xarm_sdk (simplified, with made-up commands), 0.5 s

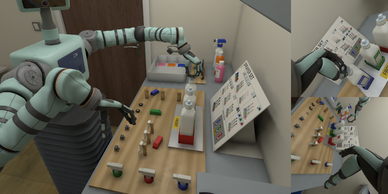R 430 -321 271, 28 -20 -94, 57 82 -1, 81, tips 13 -10 103, 20 89 104, 6 90 105. L 625 157 238, -2 -4 -100, -97 26 1, 21, tips 14 -22 105, 20 -55 106, 5 -55 105. Base. Camera 635 -724 647, -24 82 -52, 97 24 -5
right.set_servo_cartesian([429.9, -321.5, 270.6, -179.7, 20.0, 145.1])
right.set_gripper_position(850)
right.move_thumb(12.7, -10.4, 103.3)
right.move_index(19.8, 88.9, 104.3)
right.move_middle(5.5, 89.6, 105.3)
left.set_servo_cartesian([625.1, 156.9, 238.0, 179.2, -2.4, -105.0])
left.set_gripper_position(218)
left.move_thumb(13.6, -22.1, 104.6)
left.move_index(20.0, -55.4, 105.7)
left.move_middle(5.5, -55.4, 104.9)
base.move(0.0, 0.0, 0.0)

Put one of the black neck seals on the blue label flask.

right.set_servo_cartesian([429.6, -321.7, 270.6, -179.7, 20.0, 145.1])
right.move_thumb(12.6, -10.3, 103.3)
right.move_index(19.8, 89.0, 104.3)
left.set_servo_cartesian([624.8, 156.8, 223.7, 179.2, -2.5, -105.0])
left.set_gripper_position(60)
left.move_thumb(12.7, -25.2, 103.6)
left.move_index(19.4, -52.2, 105.0)
left.move_middle(5.4, -54.4, 104.5)
